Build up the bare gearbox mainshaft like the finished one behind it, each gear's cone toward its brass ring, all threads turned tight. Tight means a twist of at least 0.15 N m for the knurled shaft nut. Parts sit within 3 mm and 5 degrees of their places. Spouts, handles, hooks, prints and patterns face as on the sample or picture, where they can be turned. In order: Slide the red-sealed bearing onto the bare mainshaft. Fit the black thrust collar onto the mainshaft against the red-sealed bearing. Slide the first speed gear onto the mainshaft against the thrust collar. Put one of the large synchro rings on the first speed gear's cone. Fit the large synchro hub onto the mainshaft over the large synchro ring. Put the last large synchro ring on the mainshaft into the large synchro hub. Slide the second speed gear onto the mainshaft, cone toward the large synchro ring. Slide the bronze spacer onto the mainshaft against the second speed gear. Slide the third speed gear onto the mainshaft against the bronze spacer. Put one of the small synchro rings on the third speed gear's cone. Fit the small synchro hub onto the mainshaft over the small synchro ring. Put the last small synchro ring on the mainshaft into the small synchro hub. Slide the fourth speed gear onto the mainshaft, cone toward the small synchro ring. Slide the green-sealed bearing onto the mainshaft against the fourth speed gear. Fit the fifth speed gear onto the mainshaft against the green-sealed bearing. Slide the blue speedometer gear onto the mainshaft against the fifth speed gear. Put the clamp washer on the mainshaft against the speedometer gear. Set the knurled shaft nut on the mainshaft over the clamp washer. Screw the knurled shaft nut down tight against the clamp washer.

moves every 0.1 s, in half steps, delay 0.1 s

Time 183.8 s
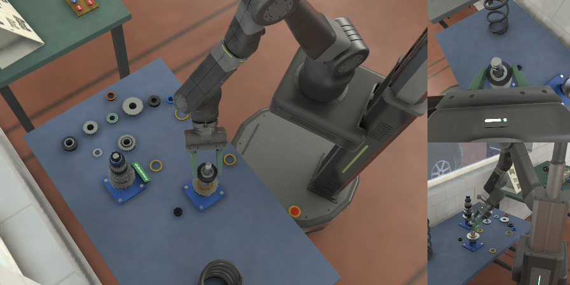C566 R521811362509571430401500487056e542677409

R502538501
R503528500
R503524500
R503520500
R501520498
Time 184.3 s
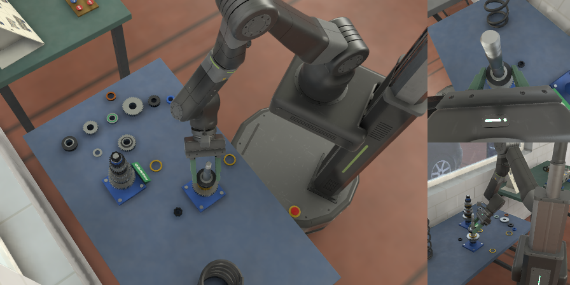C566 R521822362509571430401500487056e532687406

R501520498
R501526498500500500500
R501534498
R501536498
R501534498
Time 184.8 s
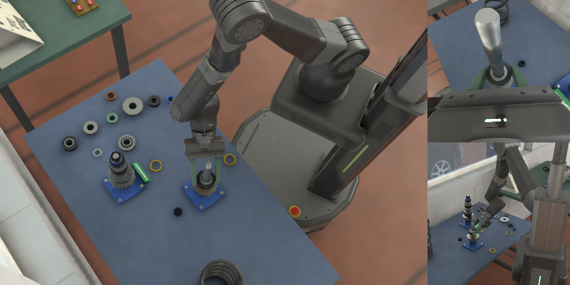C566 R521824362509569429401500487056e530690406

R503532497
R503532497
R501530498
hold
hold
